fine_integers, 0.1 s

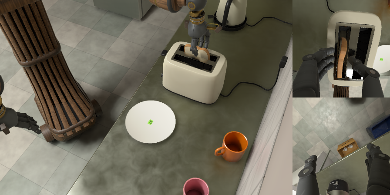R 699 -237 254, 0 0 -100, 0 100 0, 126, tips 0 -75 145, 23 74 147, 0 74 147, -23 74 147. L 693 555 218, 11 6 -99, 50 -86 0, 36, tips 0 28 145, 23 -26 147, 0 -26 147, -23 -26 147. Camera 1395 -89 1150, -52 28 -80, 53 85 -5
69887,-23657,25430,10,-31407,11,12610,0,-7529,14510,2303,7361,14675,0,7361,14675,-2303,7361,14675,69252,55512,21759,-29970,-8081,-1862,3558,0,2759,14541,2303,-2580,14696,0,-2569,14683,-2303,-2612,14651

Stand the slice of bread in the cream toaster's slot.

69881,-23668,25431,5,-31412,15,12610,0,-7528,14510,2303,7361,14675,0,7361,14675,-2303,7361,14675,68593,55235,24798,-29967,-8090,-1861,3586,0,2778,14535,2303,-2545,14641,0,-2582,14677,-2303,-2625,14645
